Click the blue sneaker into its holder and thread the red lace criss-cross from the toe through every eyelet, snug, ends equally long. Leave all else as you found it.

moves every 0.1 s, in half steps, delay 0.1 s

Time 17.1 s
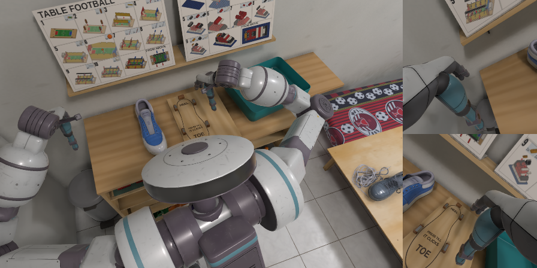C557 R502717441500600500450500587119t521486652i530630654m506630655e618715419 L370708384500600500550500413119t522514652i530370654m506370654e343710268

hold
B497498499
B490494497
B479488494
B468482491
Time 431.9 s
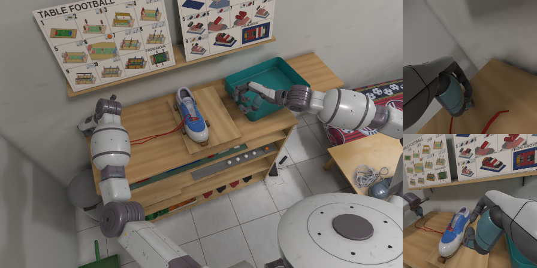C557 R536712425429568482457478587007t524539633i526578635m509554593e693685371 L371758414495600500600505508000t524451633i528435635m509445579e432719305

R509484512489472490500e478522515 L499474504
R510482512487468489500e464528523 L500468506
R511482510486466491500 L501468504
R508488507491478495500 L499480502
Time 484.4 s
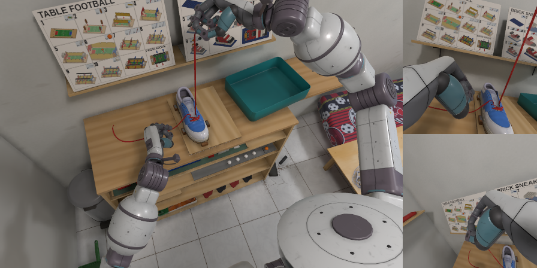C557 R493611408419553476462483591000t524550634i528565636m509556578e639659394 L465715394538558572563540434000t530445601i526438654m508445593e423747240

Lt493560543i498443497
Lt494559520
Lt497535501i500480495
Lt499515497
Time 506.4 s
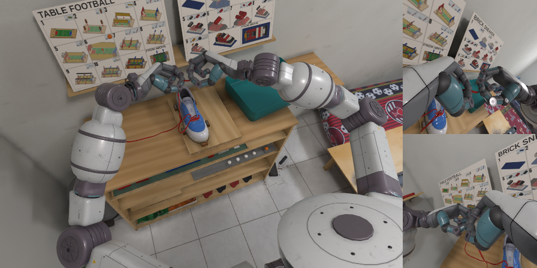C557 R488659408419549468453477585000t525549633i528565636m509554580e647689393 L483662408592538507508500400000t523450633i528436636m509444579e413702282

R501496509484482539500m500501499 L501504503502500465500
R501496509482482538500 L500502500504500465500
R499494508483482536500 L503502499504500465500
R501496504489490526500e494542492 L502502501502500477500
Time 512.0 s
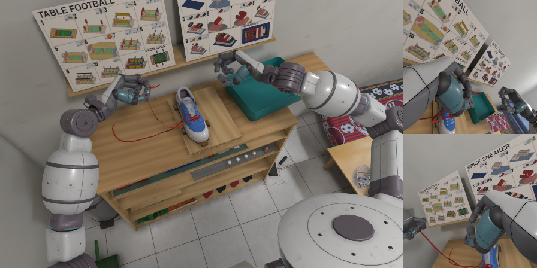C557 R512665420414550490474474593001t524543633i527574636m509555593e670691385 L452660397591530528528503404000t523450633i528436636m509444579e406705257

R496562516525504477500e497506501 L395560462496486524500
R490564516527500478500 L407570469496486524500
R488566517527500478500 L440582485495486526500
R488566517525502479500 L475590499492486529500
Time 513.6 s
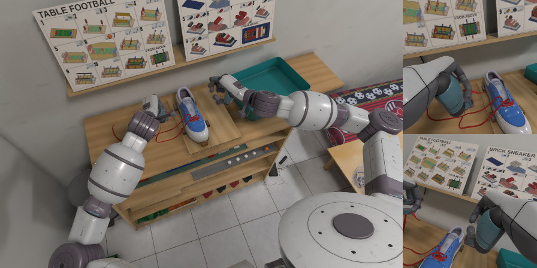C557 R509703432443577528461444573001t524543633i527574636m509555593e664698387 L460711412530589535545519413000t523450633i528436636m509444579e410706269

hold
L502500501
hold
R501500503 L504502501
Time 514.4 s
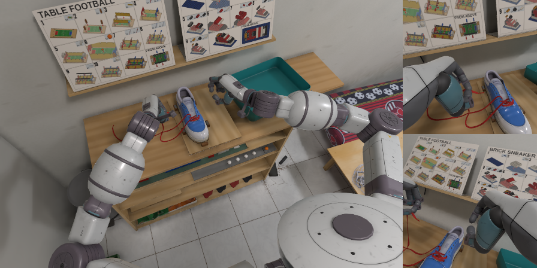C557 R509703432443577528461444573001t524543633i527574636m509555593e664698387 L460711411530589535545519413000t523450633i528436636m509444579e410707270

hold
Ri500501500
Rt515507503i499509504m499499505
Rt542525499i498545512m498512537
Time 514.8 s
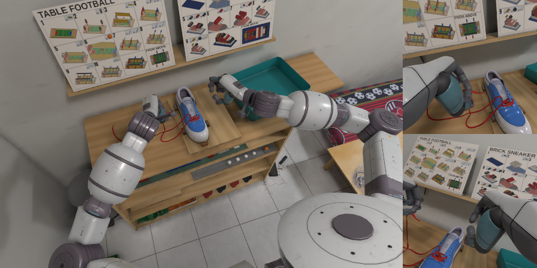C557 R509703432443577528461444573001t524543633i527574636m509555593e664698387 L460711412530589535545519413000t523450633i528436636m509444579e410707270

Rt556545486i503581500m495564562
Rt545559469i506586482m498619538
Rt513562459i511553478m500617499
Rt492546466i509520486m502570475
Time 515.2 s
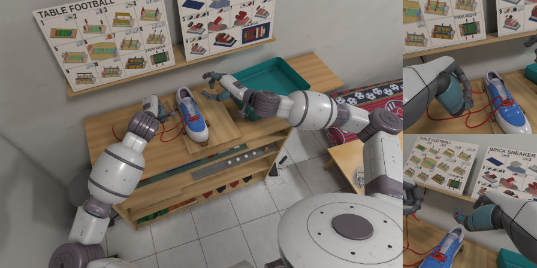C557 R509703432443577528461444573029t582583623i528651640m505614657e664698387 L460711412530589535545519413000t523450633i528436636m509444579e410707270

Rt495521480i506508492
Rt495503499i498492508m500500499
Rt496481513i490456528m499456521
Rt484464519i488414534m500395507
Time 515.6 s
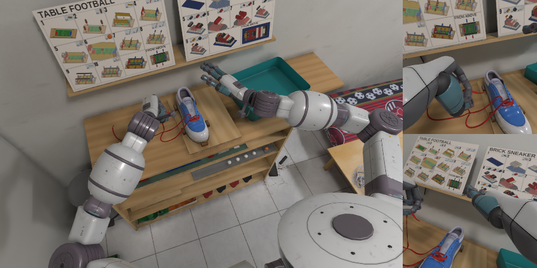C557 R509703432443577528461444573032t580625590i536672625m506683633e664698387 L460711412530589535545519413000t523450633i528436636m509444579e410707270

Rt470450512i494407519m502385464
Rt460448496i499430502m503421443
Rt470464493i501466495
Rt483480493i501486496
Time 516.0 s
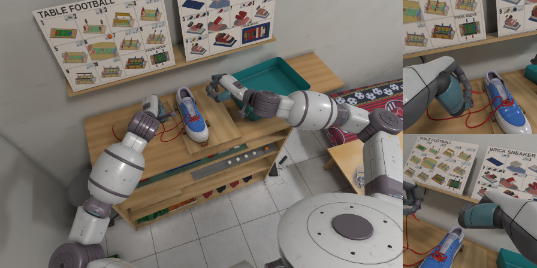C557 R509703432443577528461444573000t549577607i525574657m508560612e664698387 L460711412530589535545519413000t523450633i528436636m509444579e410707270

Rt492496496i501495499m500499492
Rt497498499i501496499
Rt498498499i500497499
R488510498501500498500t498498499i500498499
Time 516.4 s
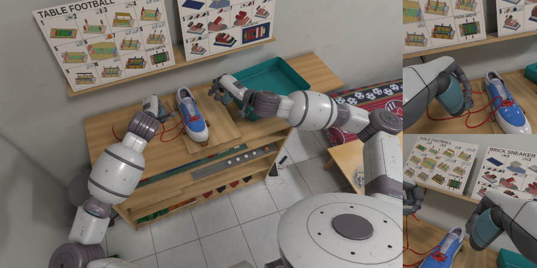C557 R509703432443577528461444573000t532557601i526562654m508555594e664698387 L460711412530589535545519413000t523450633i528436636m509444579e410707270

R465532496504498495500i500498499
R447550494505498491500i500499500
R439556493505498491500i500500501e443522516
R439556493505498491500e441518515
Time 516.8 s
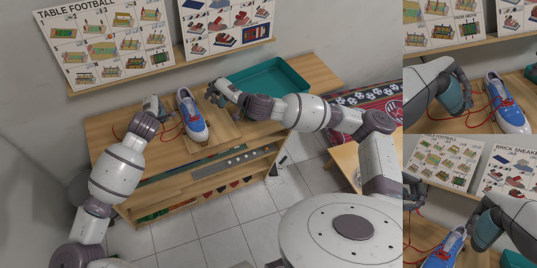C557 R503708431445578529459444572000t530555600i526559653m508555593e658701388 L460711411530589535545519413000t523450633i528436636m509444579e410707270

R441554494505498491500
R441554492506496489500
R445554493506496489500
R452552498505498493500e452520504
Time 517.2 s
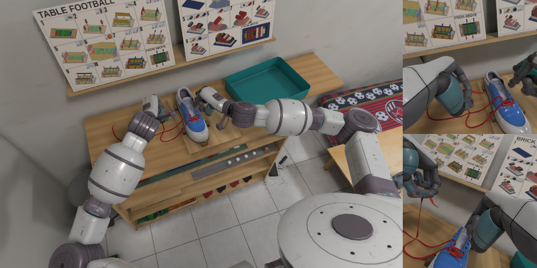C557 R491720430450581531453445569000t530554600i526560654m508555593e646705391 L460711412530589535545519413000t523450633i528436636m509444579e410707270

R466548505e468520501
R481542512
R488544515
R493534514500500500500
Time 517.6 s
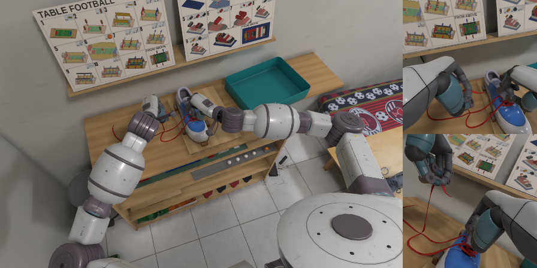C557 R483731430453582532451445567000t530554600i526560654m508555593e638709392 L460711411530589535545518413000t523450633i528436636m509444579e410707270

hold
L500500500
hold
hold
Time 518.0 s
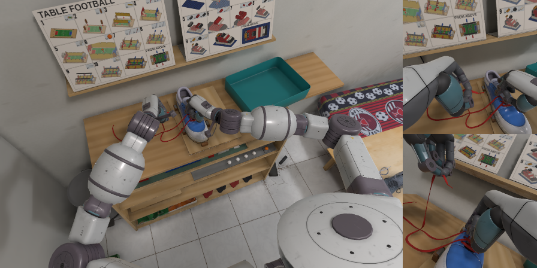C557 R482735432453582532450445567000t530554600i526560654m508555593e637712391 L460711412530589535545519413000t523450633i528436636m509444579e410707270

R500502500
hold
R498502499
R497500497
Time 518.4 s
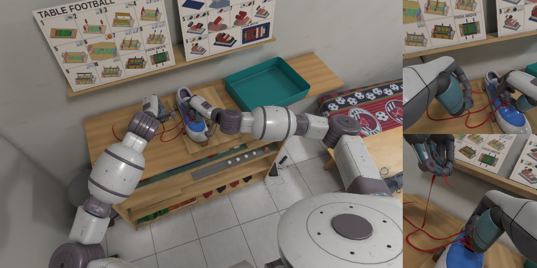C557 R482735432453582532451445567000t530554600i526560654m508555593e637712391 L460711412530589535545519413000t523450633i528436636m509444579e410707270

hold
hold
hold
R502504501
R505508498
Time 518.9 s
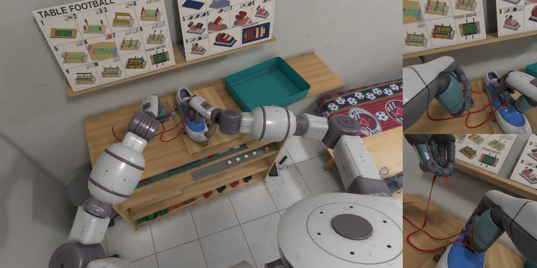C557 R482735432453582532451445567000t530554600i526560654m508555593e636712391 L460711412530589535545519413000t523450633i528436636m509444579e410707270

R503512492
R500510489
R498510489
R496510488
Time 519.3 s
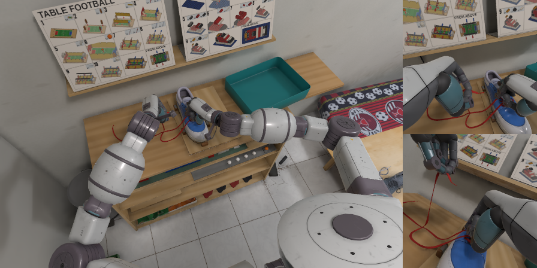C557 R482737430453582532451445567000t530554600i526560654m508555593e637714390 L460711412530589535545519413000t523450633i528436636m509444579e410707270

R496512488e496502499
R496512488i500499500
R496510488
R495510485
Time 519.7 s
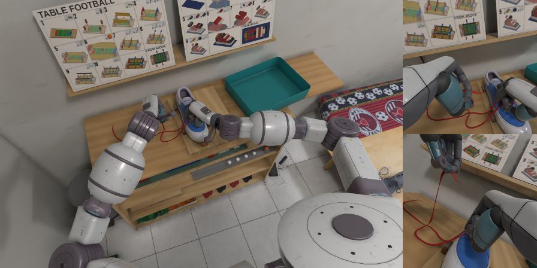C557 R482739428453582532451445567000t530554600i526560654m508555593e636715390 L460711412530589535545519413000t523450633i528436636m509444579e410707270

R492496487
R493484489
R502476501
R512476515
